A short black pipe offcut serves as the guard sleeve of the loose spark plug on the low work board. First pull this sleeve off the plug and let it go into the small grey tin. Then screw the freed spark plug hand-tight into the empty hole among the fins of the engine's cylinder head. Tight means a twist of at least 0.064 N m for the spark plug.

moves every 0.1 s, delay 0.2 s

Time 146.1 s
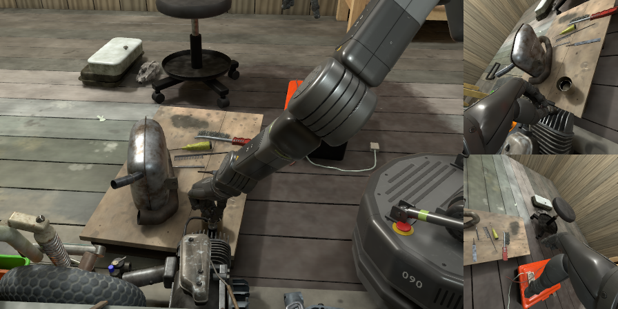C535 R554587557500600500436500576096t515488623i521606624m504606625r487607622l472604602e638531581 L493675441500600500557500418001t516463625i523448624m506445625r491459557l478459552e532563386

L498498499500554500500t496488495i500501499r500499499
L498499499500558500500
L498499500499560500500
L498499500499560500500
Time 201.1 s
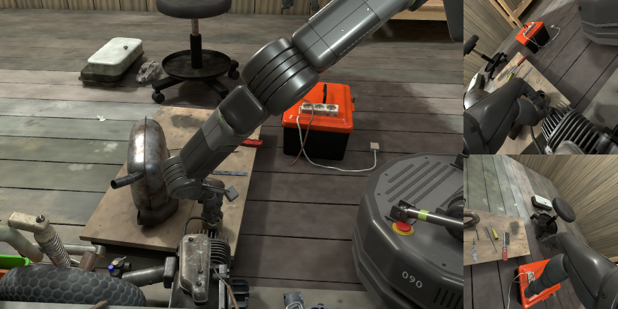C535 R554587557500600500436500576096t515488623i521606624m504606625r487607622l472604602e638531581 L493677441500600501442501419000t516463624i523452625m506446626r490457556l478458551e522570409

L498498501499506501500
hold
hold
L498499501500494501500t500493498m500505498
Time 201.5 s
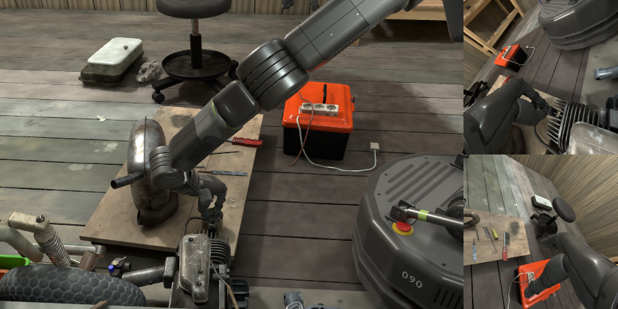C535 R554587557500600500436500576096t515488623i521606624m504606625r487607622l472604602e638531581 L492677441501600500426501433000t516463624i523452625m506445626r490457556l478458551e521572416

L498499501500488501500t500498499i500501500m500502499
L498499501499477501500t500501500i500499500m500499500
L498499501499466501500t500501500i500498501m500499500
L498499501500454501500t500502500i500497501m500498500
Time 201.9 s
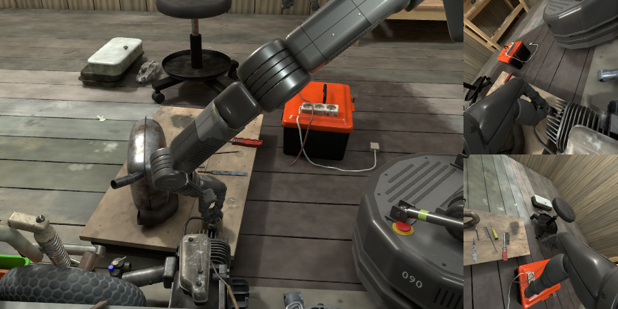C535 R554587557500600500436500576096t515488623i521606624m504606625r487607622l472604602e638531581 L493677440501600500441500419002t515465624i523452625m506444626r490457556l478458551e522571411

L498499501500444501500t500503500i500496501m500498500
L498498502500440501500t500505500i501491501m500496499r500501502l500501501
L498498502500440501500t500502500i500490499m500496499r500503503l500502504
L497498502501447501500t500500501i501483500r500502506l501503504
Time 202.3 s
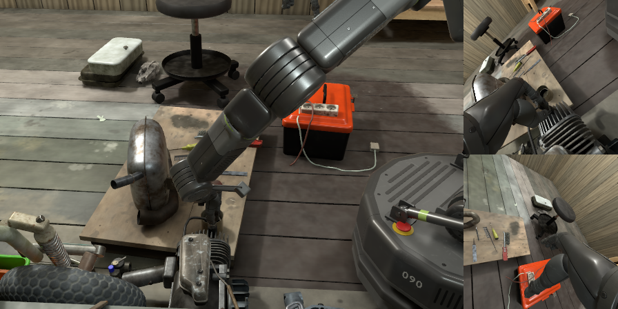C535 R554587557500600500436500576096t515488623i521606624m504606625r487607622l472604602e638531581 L493677440501600500502500400007t515468624i523451625m506440626r490457556l478458551e526564395

L499499501500455501500t500498500i500484497m500499500r500500504l501501505
L502500501500459500500t500499500i500492499m500501500r500500503
L501499501500458500500i500502501r500500502l500500503
L501499500500455501500i500506501r500500502
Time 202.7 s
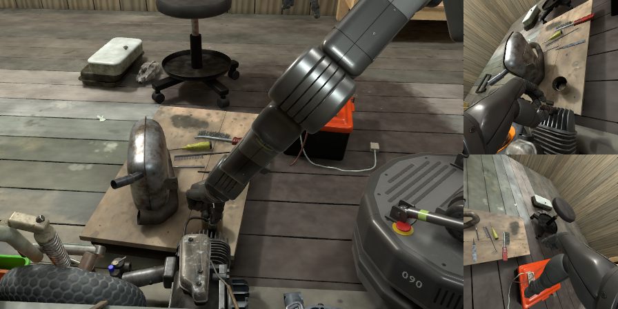C535 R554587558500600500436500576096t515488623i521606624m504606625r487607622l472604602e638531581 L492677441501600500564500423017t515467624i523433624m506438625r490459562l478460557e536567385

L500498499500452501500r500500502l500500502
L500499499500446501500r500500502
L499499500500442501500r500500502l501500501
L500499501499440501500e539551554
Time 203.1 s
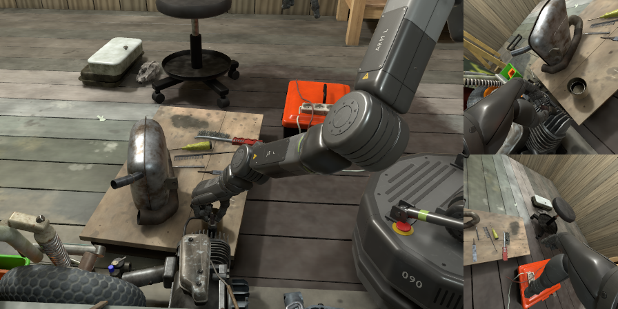C535 R554587557500600500436500576096t515488623i521606624m504606625r487607622l472604602e638531581 L492677440501600500598499479013t515467624i523439625m506439625r490459565l478461559e558584384

L500499502499440501500
L499499503499440501500e508533568
L500499504500440501500r500501500
L499498504499440501500
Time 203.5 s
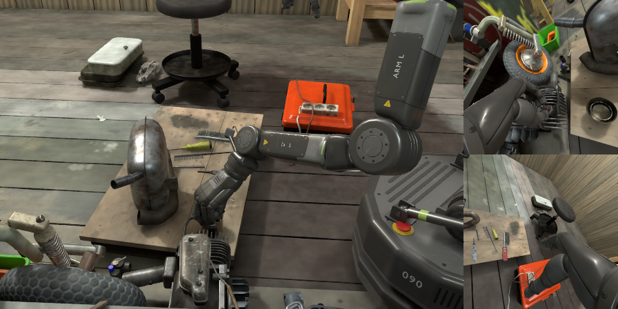C535 R554587557500600500436500576096t515488623i521606624m504606625r487607622l472604602e638531581 L492677440501600500575499567014t515468624i523439625m506439625r490459566l479461560e570602406

L499498504499440500500
L498498504499440500500e465496562
L499498504499451500500e466491546
L499498504499472501500e478492526
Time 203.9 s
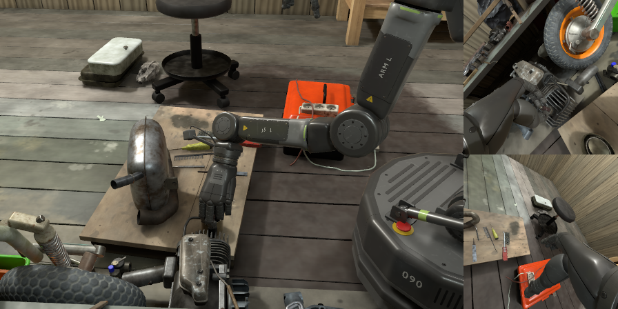C535 R554587558500600500436500576096t515488623i521606624m504606625r487607622l472604602e638531581 L492677440501600500502500600014t515468624i523439625m506439625r490460566l479461560e563605432

hold
hold
hold
L500498500500501500500t500498500i500501500m500502500
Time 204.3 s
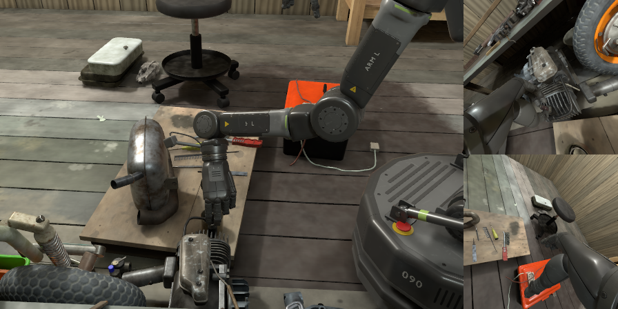C535 R554587557500600500436500576096t515488623i521606624m504606625r487607622l472604602e638531581 L492677441500600500487500599014t515468624i523439625m506439625r490460566l479461560e558603438

L500498499500503500500t500495500i500504500m500505500
L500498499500507500500
L500499500500512500500t500495500i500504500m500505500
L500499500500521500500t500501500i500504500m500505500
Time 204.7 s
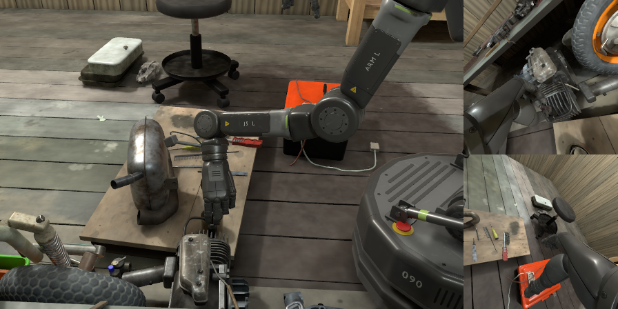C535 R554587557500600500436500576096t515488623i521606624m504606625r487607622l472604602e638531581 L492677441500600500491500600007t515465625i523442625m506443625r490460566l479461560e559604437

L500499499500531500500i500504500m500503500
L500499499500543500500i500505500m500500499
L500499500501553500500t500496499i500500499m500501499
L501499500501558500500t501491498i500501499m500502499r500500499l500500499e517491437
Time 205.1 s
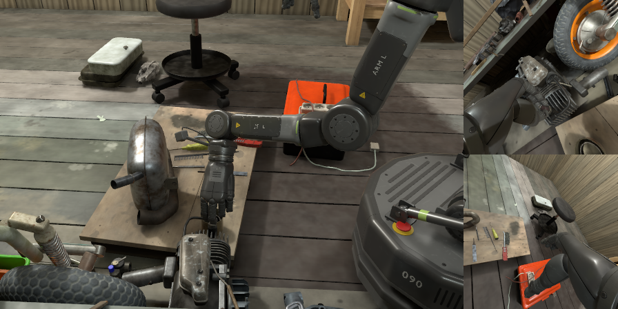C535 R554587557500600500436500576096t515488623i521606624m504606625r487607622l472604602e638531581 L492677441500600499531500595005t515466625i524446626m506446625r490460566l479461560e566605427

L501499500500559500500t501487496i499502498m500505498r500500497l500500497
L501499499500559501500t500487496i499504499m500506498l501500497
L500498499501560501500r500500497e486466437
L500498499501560500500r500500497l501499498
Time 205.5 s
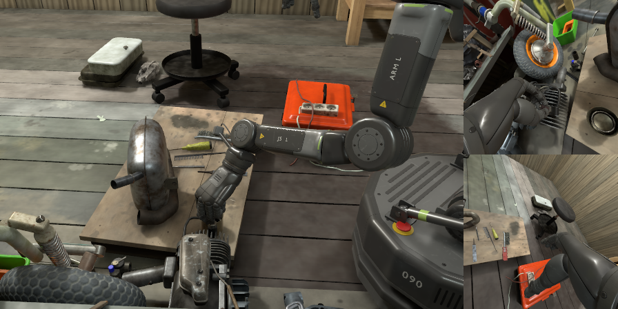C535 R554587557500600500436500576096t515488623i521606624m504606625r487607622l472604602e638531581 L492677441500600499590500543002t517463624i524446625m506446625r490460563l479461557e570600402

L500499500501559500500t498489496i499505498l500500498
L500499501501559500500r500500497l500500498
L501499501501558499500t497489496l500500498
L501499500501549499500r500499497l500499498
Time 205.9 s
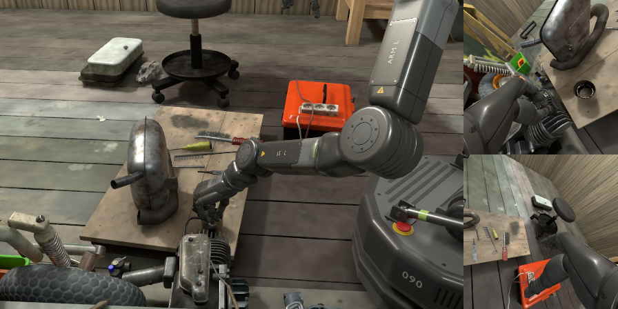C535 R554587557500600500436500576096t515488623i521606624m504606625r487607622l472604602e638531581 L492677441500600499592500461002t517463624i524447625m506446625r490460560l479460555e555581383

L500499499501539500500
L500498499501534500500t499488496i499502499l500499498
L500498499500539500500e465483525
L499498500500548500500r500499499l500499499
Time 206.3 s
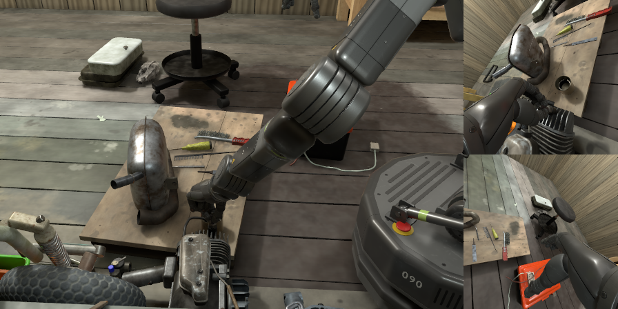C535 R555587558500600500436500576096t515488623i521606624m504606625r487607622l472604602e638531581 L492677441500600500549500413002t516464624i523447625m506446625r490459557l478459552e533565386

L500498499499556500500
R501499500 L500499499499559500500
L500499499499559500500t497489497i499504499r499499499
L500499500499560500500
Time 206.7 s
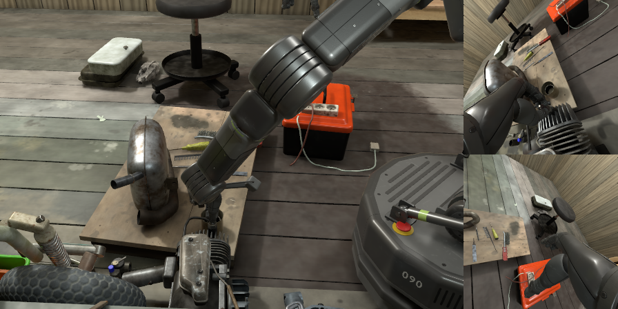C535 R554587557500600500436500576096t515488623i521606624m504606625r487607622l472604602e638531581 L492677441500600501485501401002t516463624i524446625m507446626r490459557l478458551e524565398

L500499500499548500500
L500499500499526500500
hold
hold
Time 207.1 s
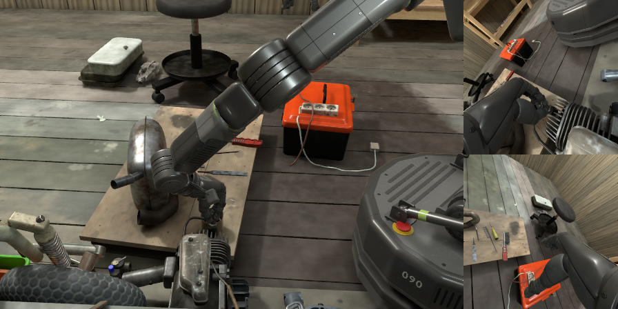C535 R554587557500600500436500576096t515488623i521606624m504606625r487607622l472604602e638531581 L492677441500600501429501429002t516462625i524445625m507445626r490458556l478458551e522572415

hold
L501499500499495500500t498493497i499504498m499506497r500499500
L501499500499488500500t499498499i500501499m500502499
L500499500499477501500t500501500i500499500m500499500r500501500
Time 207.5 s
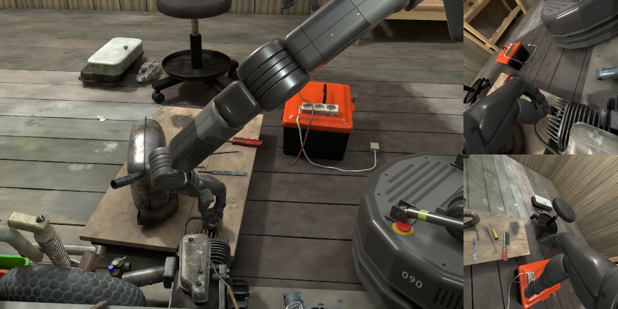C535 R554587557500600500436500576096t515488623i521606624m504606625r487607622l472604602e638531581 L492677441500600500430501429002t516462625i524446625m506445626r490458556l478458551e522572415

L500499500500467501500i500498500m500498500r500501500
L501499501500455501500t500502500i500498500m500498500
L501499501500445500500t500503500i500497500m500498500
L500499502501440500500t500504500i500495500m500495500r500500501l500501501
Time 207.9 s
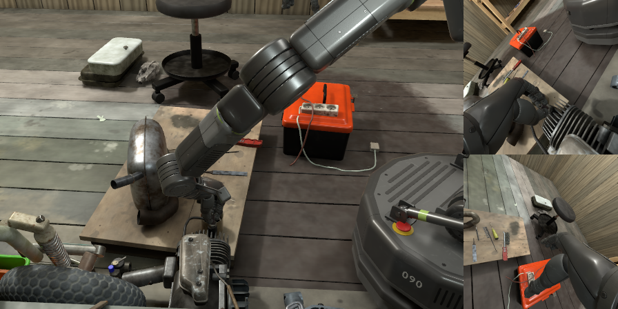C535 R554587557500600500435500576096t515488623i521606624m504606625r487607622l472604602e638531581 L492677440500600500474500403007t516464624i524443625m506442626r490458556l478458551e523567403

L500499502501441501500m500496499r500502503l500500503
L501499501500447500500i500498500m500498499r500501506l500501504
L502499500500455500500r500501504l501503504
L502499501500459500500t499500500m500501500r500500503l501502503
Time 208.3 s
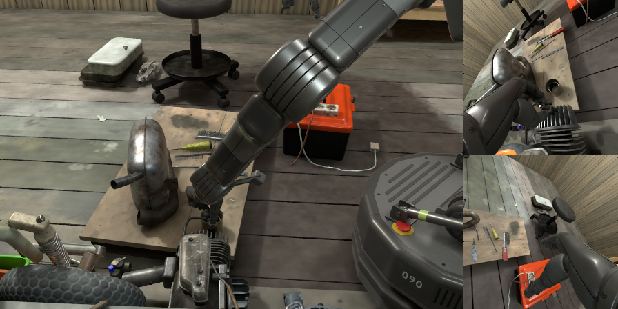C535 R554587557500600500436500576096t515488623i521606624m504606625r487607622l472604602e638531581 L492677441500600500541500409014t516467624i524439625m506438625r490460560l478459554e530563389

L502499501500456500500r500500502l501501504e547534484
L500498500500450500500r500500502
L500498499500444501500r500500502e557550507
L500498498499442501500r500500502
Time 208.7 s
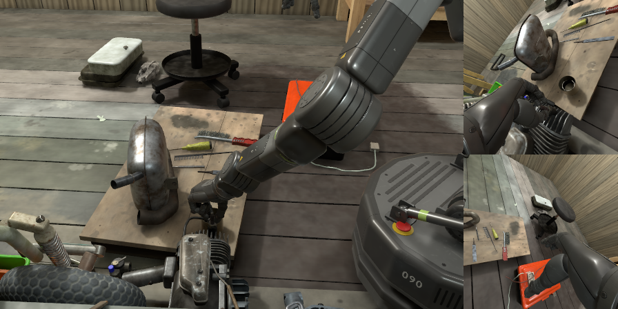C535 R554587557500600500436500576096t515488623i521606624m504606625r487607622l472604602e638531581 L492677441501600500586499449013t515468624i524439625m506439625r490460563l479461559e547575382

L500498500499440501500r500500502
L500498501500440501500e532547551
L500499502500440501500
L500499501499440501500
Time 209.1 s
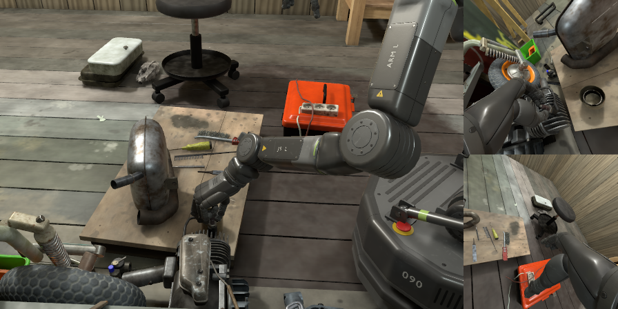C535 R554587557500600500436500576096t515488623i521606624m504606625r487607622l472604602e638531581 L492677440501600500596499527013t515467624i524439625m506439625r490460566l479461559e565594394

L500498502499440500500e495523568
L500498502499440500500
L499498502499440501500
L500498502499441501500t501499500
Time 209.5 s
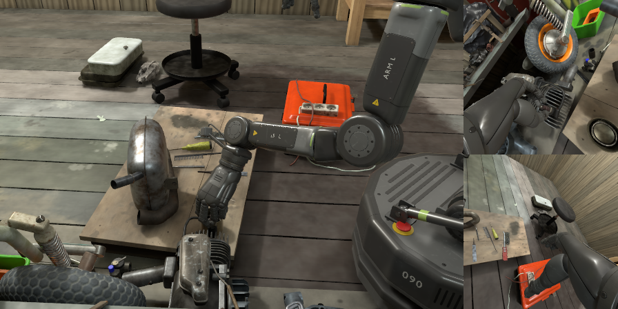C535 R554587557500600500436500576096t515488623i521606624m504606625r487607622l472604602e638531581 L492677440501600501545499589014t514468625i524439625m506439625r490460566l479461559e566604419

L500498503499457500500
L500498503500479500500
hold
hold
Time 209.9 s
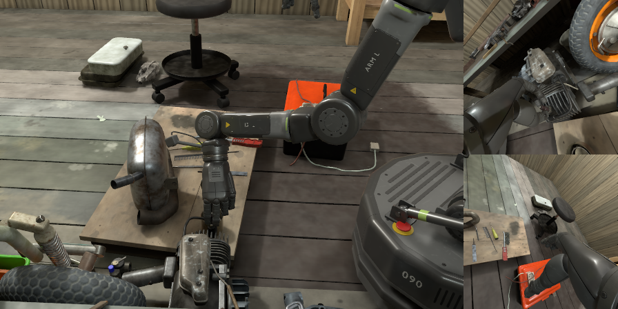C535 R554587558500600500436500576096t515488623i521606624m504606625r487607622l472604602e638531581 L492677441500600500488500599013t515467625i524439625m506439625r490460566l479461559e558603436

Lt500496500i500503500m500504500
L500498500499502500500t500495500i500504500m500505500
L500498500500506500500t500495500i500505500m500505500
L500498499500512500500t500499500i500505500m500505500
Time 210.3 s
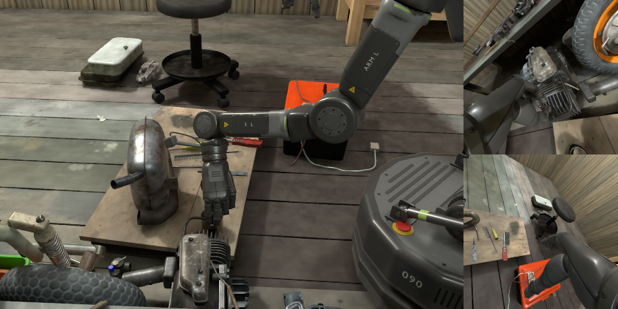C535 R554587557500600500436500576096t515488623i521606624m504606625r487607622l472604602e638531581 L492677441500600500488500599008t515465625i524441625m506442626r490460566l479461559e558603436

L500499499500521500500i500505500m500503500
L500499500500531500500t500500499i500505500m500500499e515503471
L500499500500543501500t500494498i499501499m500502499
L501499500500552501500t500489497i499501498m500504498r500499498l500499499
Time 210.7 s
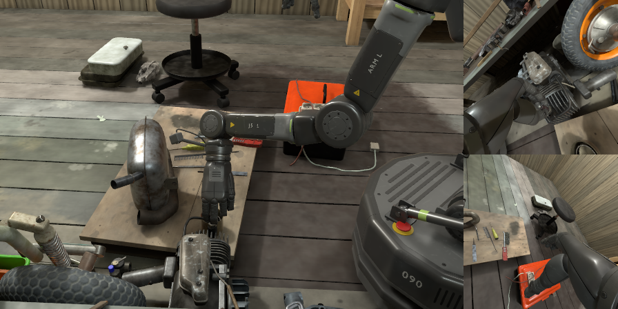C535 R554587557500600500436500576096t515488623i521606624m504606625r487607622l472604602e638531581 L492677441500600500515500599004t516465625i524447626m506445626r490460566l479461559e562604429

L501499499500557500500t500488497i499501499r500500497l501500497
L501499499500559500500t499488497i499503499m500505498r500500497l501500497e505481437
L500499499500559500500t498488496i499504499r500500497l501500497
L500499499501558500500m499506497r500500497
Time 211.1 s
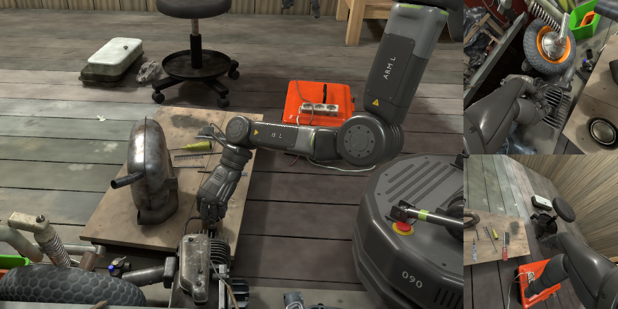C535 R555587557500600500436500576096t515488623i521606624m504606625r487607622l472604602e638531581 L492677441500600499579500561002t517463625i523446625m506445625r490460563l479461557e568601406

L500499499501558500500r500500497l500500498e473459449
L500499499501558500500t497488496i499504498r500500497l500500498
L500499500501558500500l500499498
L500499500501557500500r500499498l500499498
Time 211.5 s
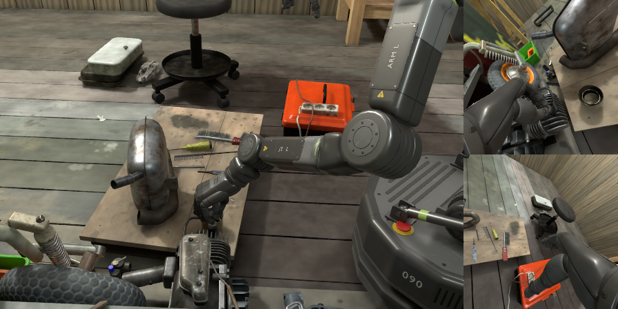C535 R554587557500600500436500576096t515488623i521606624m504606625r487607622l472604602e638531581 L492677441500600499597500474001t517462625i523446625m505445625r490460559l479461554e558585385

L500499500501550500500
L499499499500542500500
L499498500500538500500t497488496r500499498l500499499
L499498500501544500500e463483527
